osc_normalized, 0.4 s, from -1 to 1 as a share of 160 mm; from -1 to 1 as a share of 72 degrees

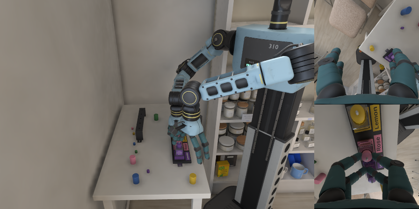R 373 -236 93, -2 1 -100, -68 73 2, 16, tips 19 -16 131, 19 17 130, -19 6 127, -19 -6 127. L 520 0 243, 0 0 -100, 0 -100 0, 112, tips 19 66 131, 19 -66 131, -19 -66 131, -19 66 131. Base. Camera 958 430 741, -51 -73 -46, -81 59 -4

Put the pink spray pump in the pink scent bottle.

[0.009, -0.008, 0.003, -0.002, -0.004, -0.056, 0.58, 0.004, -0.092, 0.021, 0.000, 0.128, 0.038, 0.000, 0.066, 0.018, 0.000, -0.068, 0.021, 0.000, 0.000, 0.000, 0.000, 0.000, 0.000, -1.00, 0.000, 0.000, 0.000, 0.000, 0.000, 0.000, 0.000, 0.000, 0.000, 0.000, 0.000, 0.000, 0.000, 0.000, 0.000]
